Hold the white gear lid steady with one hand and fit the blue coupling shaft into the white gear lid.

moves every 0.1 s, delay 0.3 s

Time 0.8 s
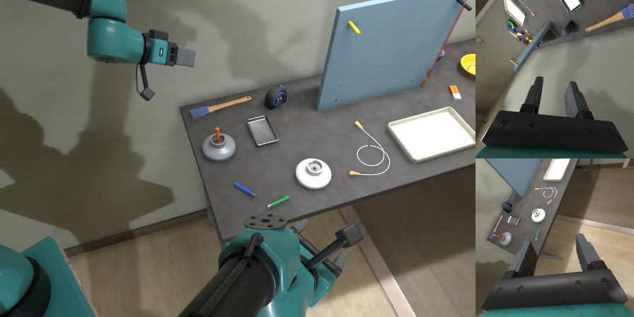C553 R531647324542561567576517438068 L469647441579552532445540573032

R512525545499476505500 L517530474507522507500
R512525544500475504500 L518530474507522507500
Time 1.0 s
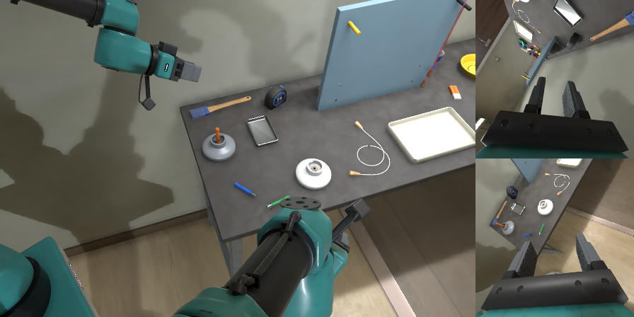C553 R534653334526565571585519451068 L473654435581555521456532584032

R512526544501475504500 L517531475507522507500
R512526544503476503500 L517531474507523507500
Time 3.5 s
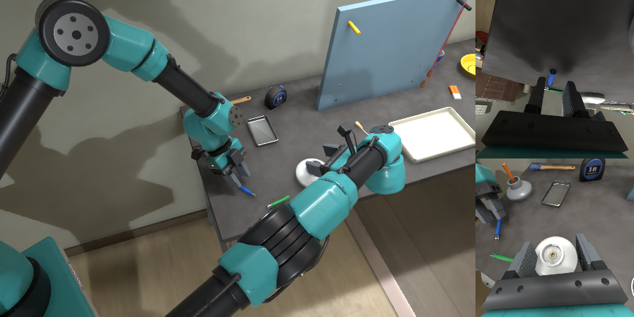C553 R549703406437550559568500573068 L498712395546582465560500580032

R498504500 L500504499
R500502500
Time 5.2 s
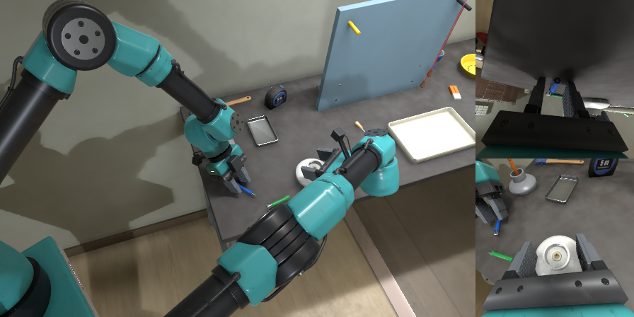C553 R547707405435550557565500576066 L498715394546582465561500579028

R500500500500500500460
R500500500500500500490
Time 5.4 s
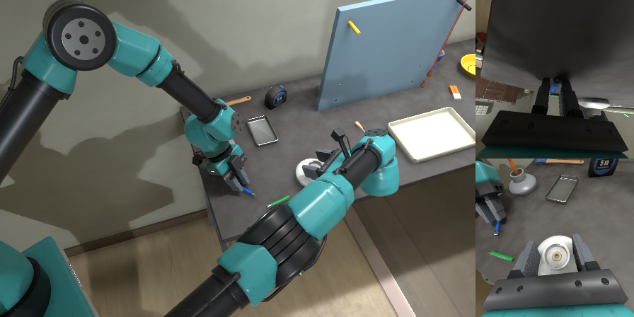C553 R547707405435550557565500576045 L498715394546582465561500579011

R500500500500500500490 L500497500
R500500500500500500490 L501487501501503499500
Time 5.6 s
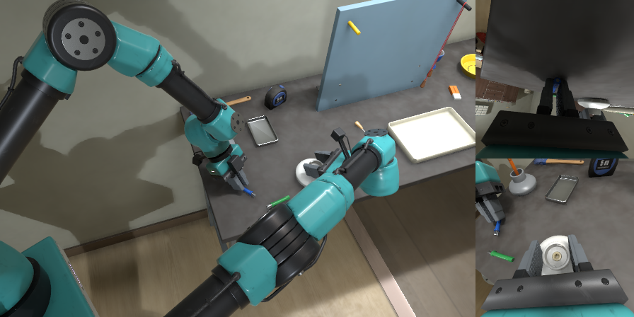C553 R547707405435550557565500576045 L498715394546582465561500579010

L504476502503507496500
L510468503507515491500
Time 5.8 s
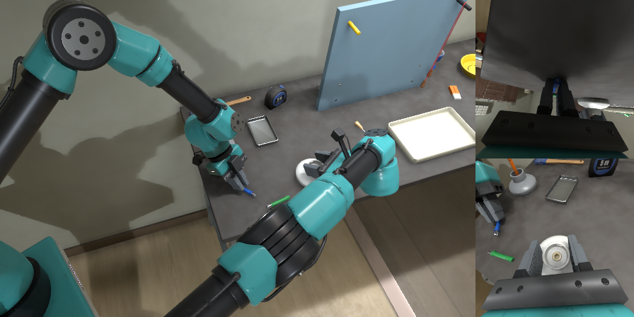C553 R547707405435550557565500576045 L498714394546582465561500579010

L515466505511524486500
L517470506514528484500
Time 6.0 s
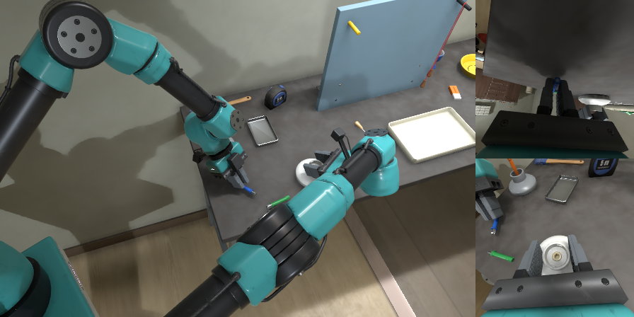C553 R547707405435550557565500576045 L499709394546581465565496576010

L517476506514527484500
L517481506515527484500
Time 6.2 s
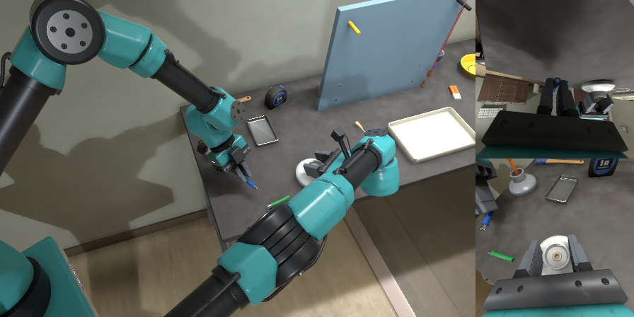C553 R547707405435550557565500576045 L502702395548579463576483563010

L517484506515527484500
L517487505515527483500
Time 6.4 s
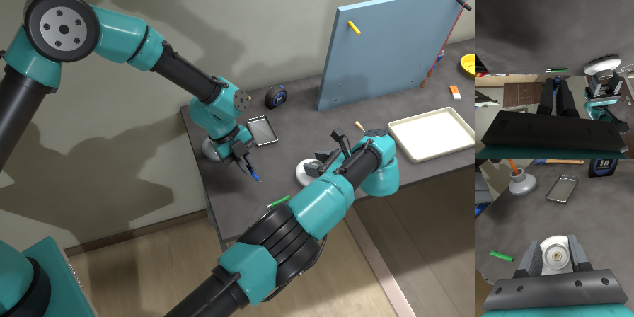C553 R547707405435550557565500576045 L506696396550578461584467543010

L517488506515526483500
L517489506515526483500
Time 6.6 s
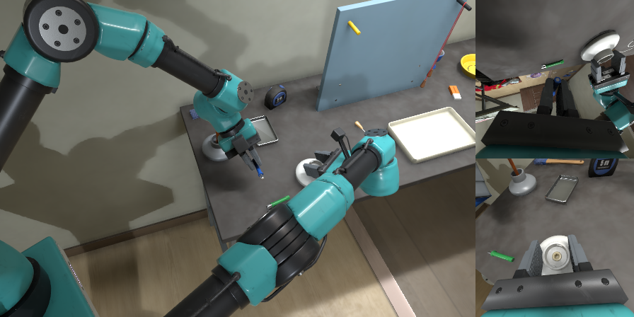C553 R547707405435550557565500576045 L510693398551576460586453521010

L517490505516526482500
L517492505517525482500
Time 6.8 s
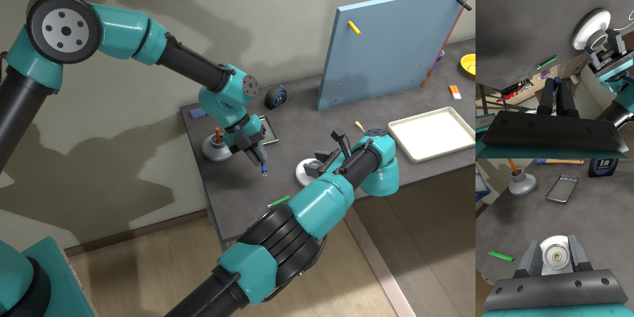C553 R547707405435550557565500576045 L514690399553574458581441498010

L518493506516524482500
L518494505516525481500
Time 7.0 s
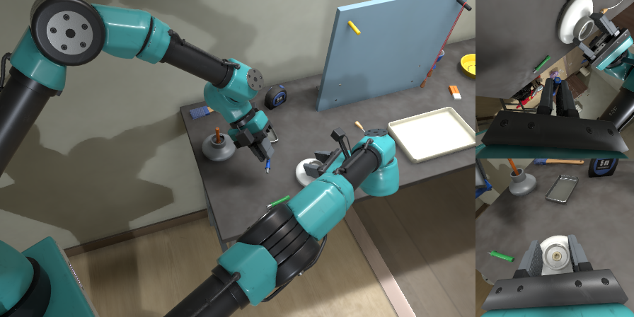C553 R547707405435550557565500576045 L517688400554572456569432475010

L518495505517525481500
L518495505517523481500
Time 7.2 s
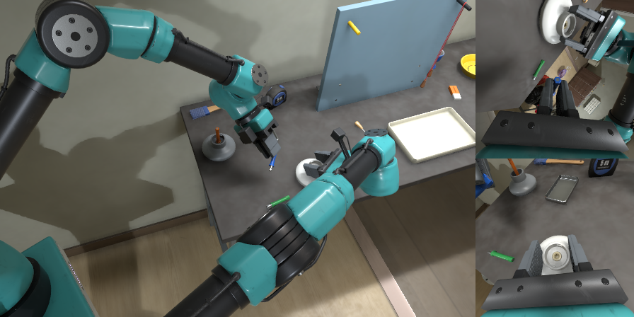C553 R547707405435550557565500576045 L522686401556569453548428450010

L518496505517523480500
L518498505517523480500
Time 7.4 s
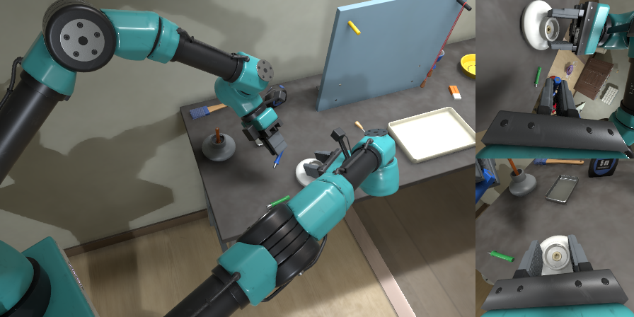C553 R547707405435550557565500576045 L526684402557567452526430434010

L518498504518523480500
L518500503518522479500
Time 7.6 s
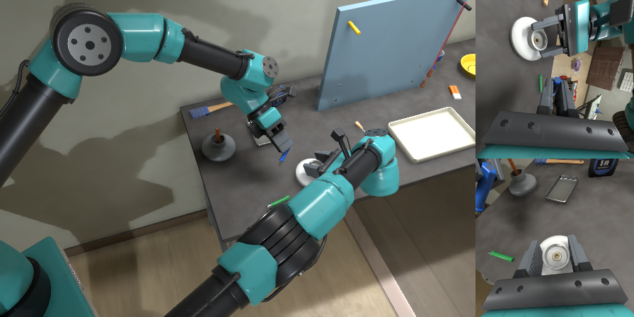C553 R547707405435550557565500576045 L529684403558565450509434425010

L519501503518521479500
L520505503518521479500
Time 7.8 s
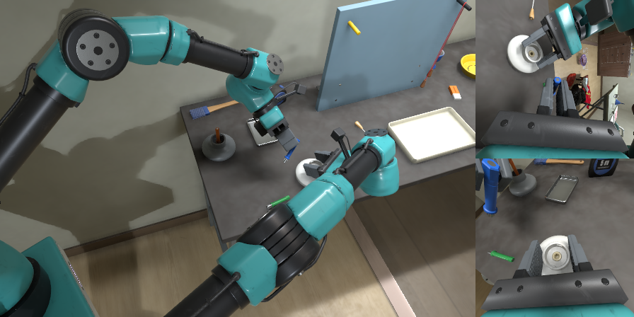C553 R547707405435550557565500576045 L533684404559563449486445417010

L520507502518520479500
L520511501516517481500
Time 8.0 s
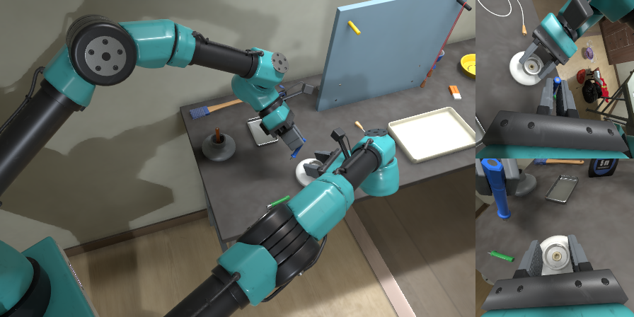C553 R547707405435550557565500576045 L539684405560559447459465415010

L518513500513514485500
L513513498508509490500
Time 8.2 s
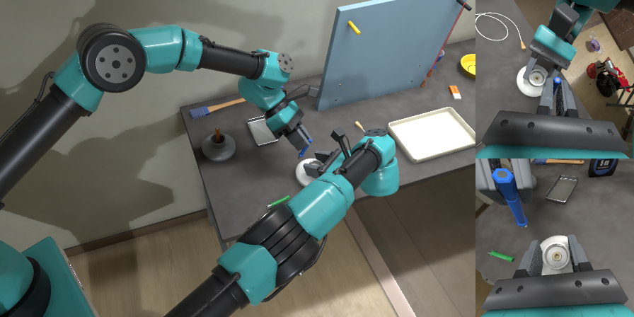C553 R547707405435550557565500576045 L542685405561557445446480418010

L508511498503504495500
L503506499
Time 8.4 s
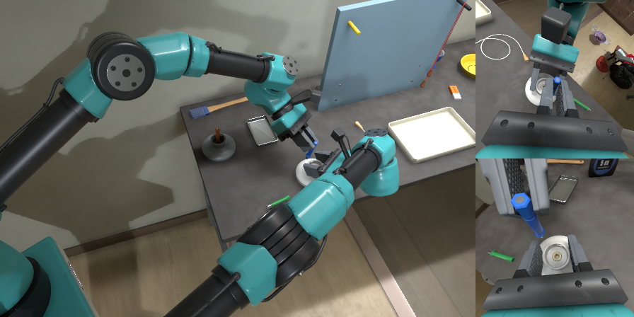C553 R547707405435550557565500576045 L546688405562556444436495424010

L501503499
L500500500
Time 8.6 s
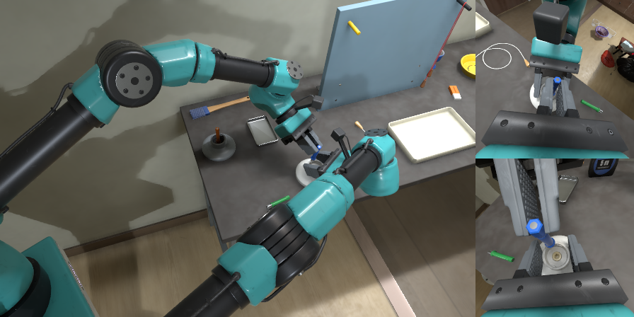C553 R547707405435550557565500576045 L548691404562554443433500426010

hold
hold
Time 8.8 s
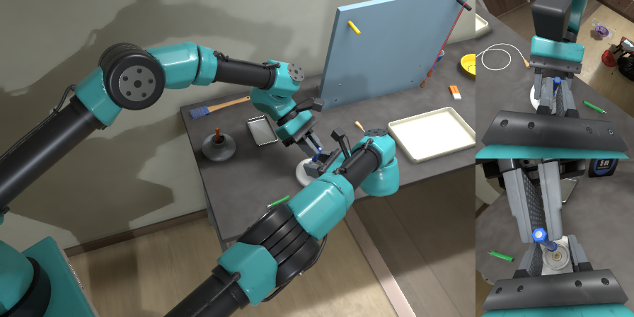C553 R547707405435550557565500576045 L548691404562554443433500426010

L500500500500500499500
L501501500498500496500
L501502500495499494500
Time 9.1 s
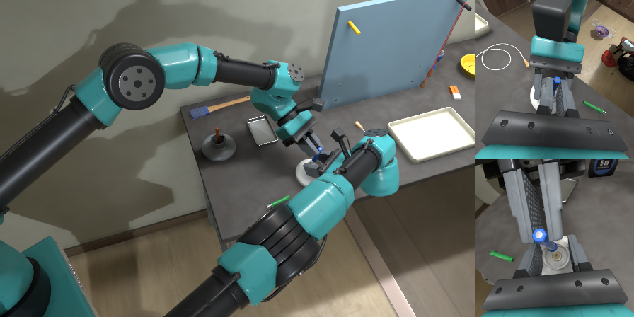C553 R547707405435550557565500576045 L548691404562554443433500426010

L501504500494499494500
L500506500495499494500
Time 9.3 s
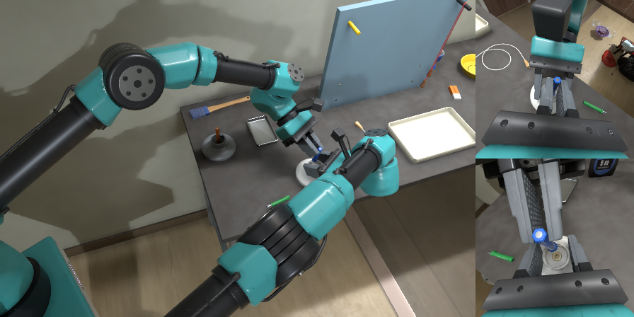C553 R547707405435550557565500576045 L548691404563553443433500426010

L500506499
L500505500499500499500
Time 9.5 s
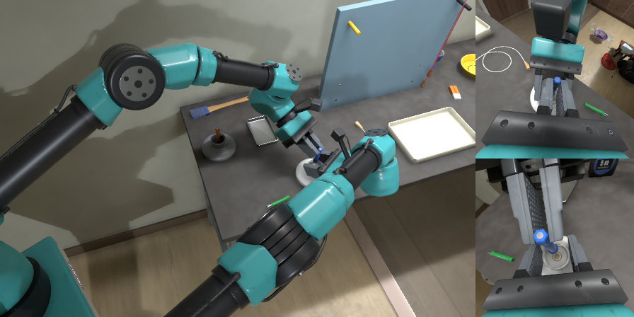C553 R547707405435550557565500576045 L548692404566548442434500425010

L500504500
L500505500499500499500
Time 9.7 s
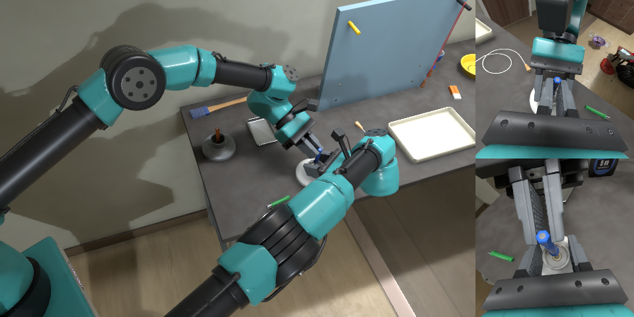C553 R547707405435550557565500576045 L549693404568543441434500425010

L500504500
L500504500
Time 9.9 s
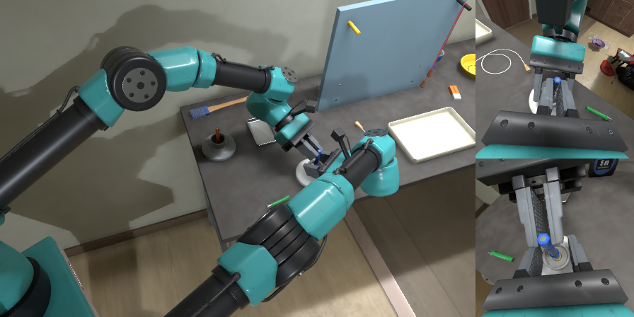C553 R547707405435550557565500576045 L549694404568543440434500425010

L500503500
L500504500
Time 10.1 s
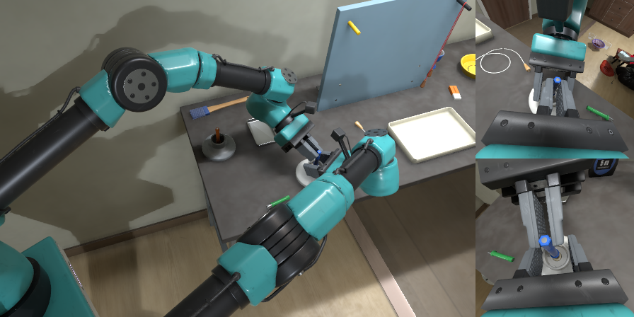C553 R547707405435550557565500576045 L549695404568542440434500425010

L500504500
L500504500
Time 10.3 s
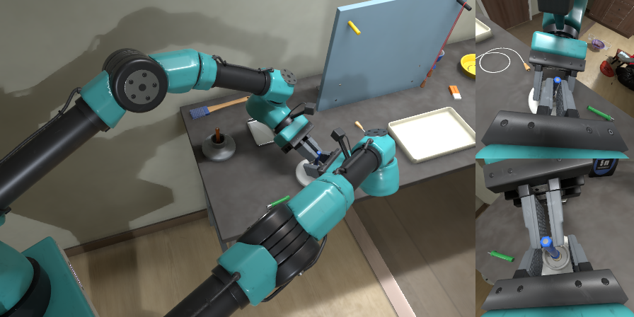C553 R547707405435550557565500576045 L549696404568542440434500425010

L500503500500498500500
L500503500500496500500
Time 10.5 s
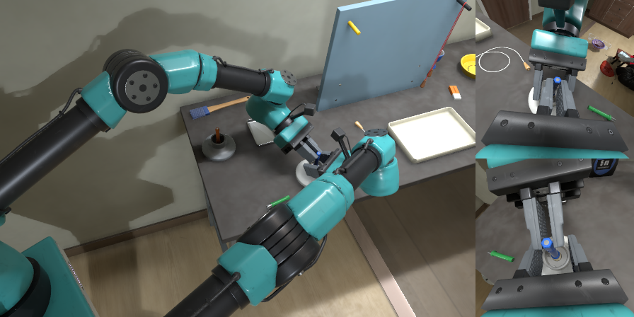C553 R547707405435550557565500576045 L549697404568542440434500425010

L500503500500496500500
L500503499501496501500
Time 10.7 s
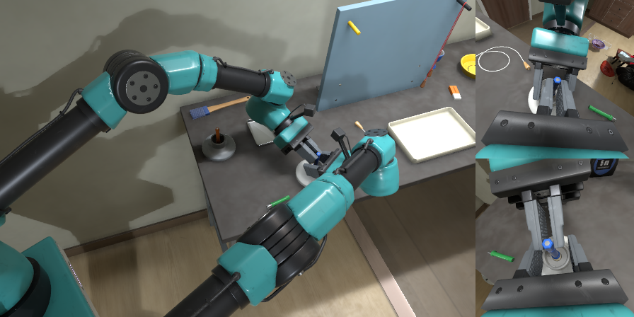C553 R547707405435550557565500576045 L549697404569541441435500424010

L500503499501495501500
L500503499500495501500
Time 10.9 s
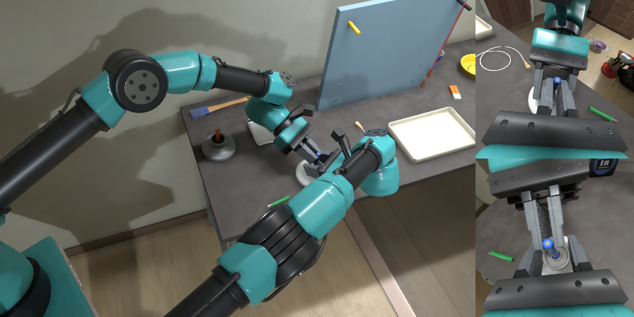C553 R547707405435550557565500576045 L549697404571541442437500422010

L500502500500496500500
L500501500500496500500
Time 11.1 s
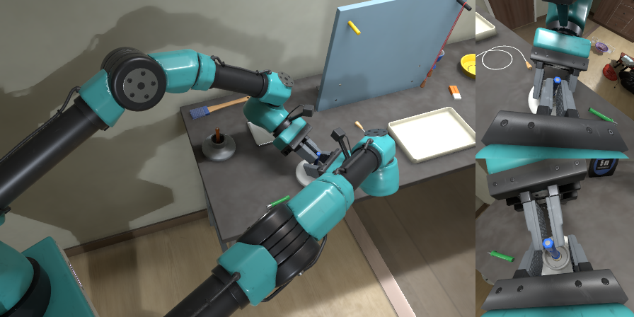C553 R547707405435550557565500576045 L549698404573541445439501420010

L499500500500495500500
L499500500500495500500
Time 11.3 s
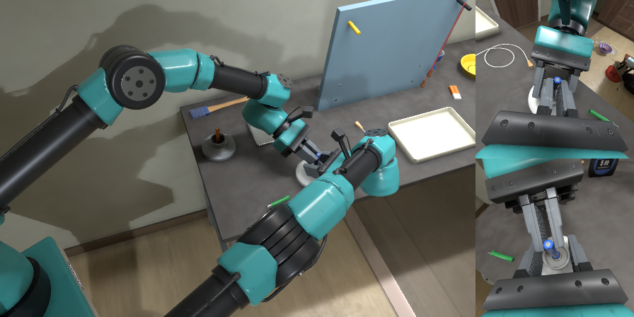C553 R547707405435550557565500576045 L549698404574541448442500418010

L500500499500495500500
L500499499500495501500
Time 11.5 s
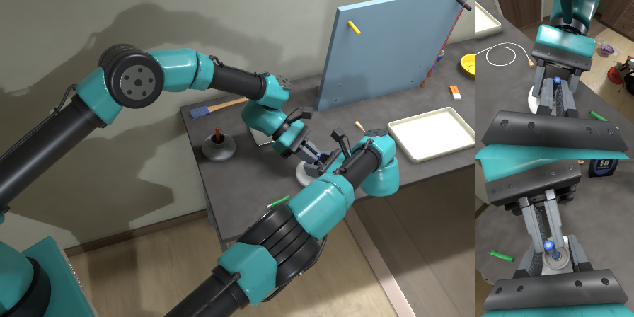C553 R547707405435550557565500576045 L549698404576541450445500417010

hold
L500500500
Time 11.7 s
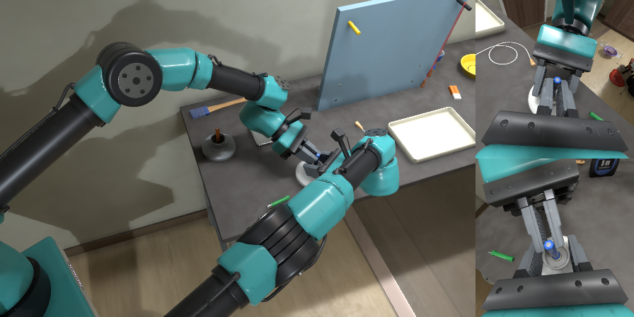C553 R547707405434550556565500576045 L549698404578541453449501414010

hold
hold
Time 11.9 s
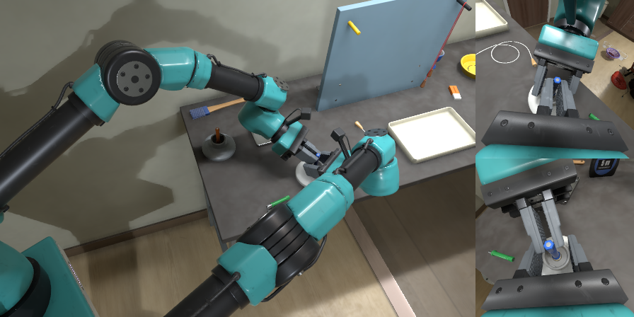C553 R547707405434550556565500576045 L549698404579542455451500413010

L500501500500501499500
L500503500
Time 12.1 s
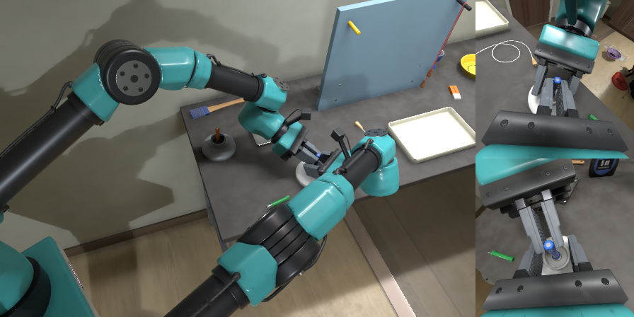C553 R547707405435550557565500576045 L549698404579542455451500413010

L500505500
L500507500
L500509500
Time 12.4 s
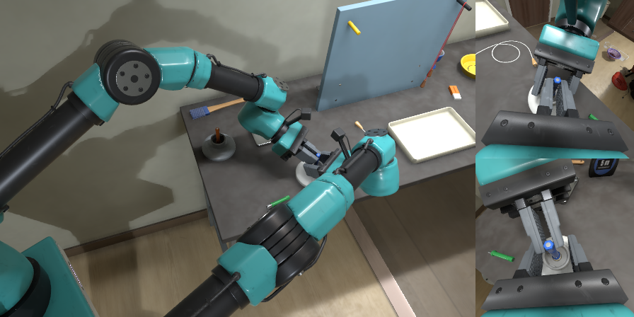C553 R547707405435550557565500576045 L549698404579541455450501413010

L500510499
L500508499
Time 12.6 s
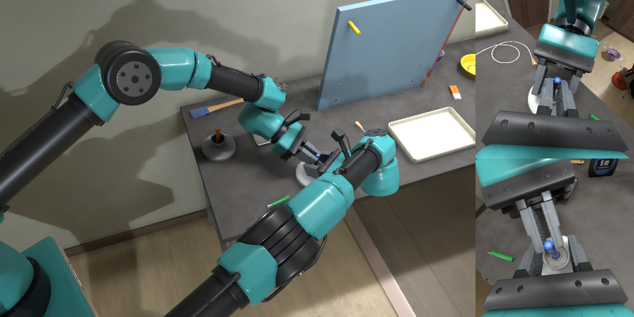C553 R547707405435550557565500576045 L549699404579541455450501413010

L500508499500500501500
L500505500
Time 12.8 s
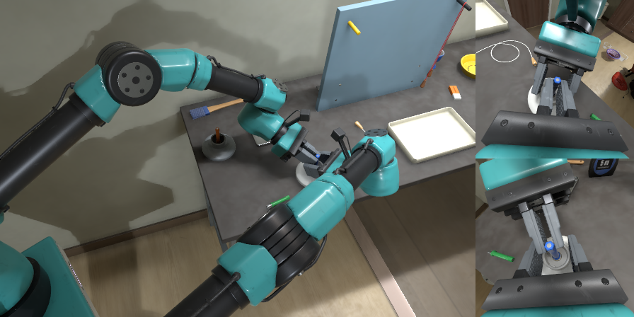C553 R547707405435550557565500576045 L549700404579540455450501413010

L500503499
L500501499
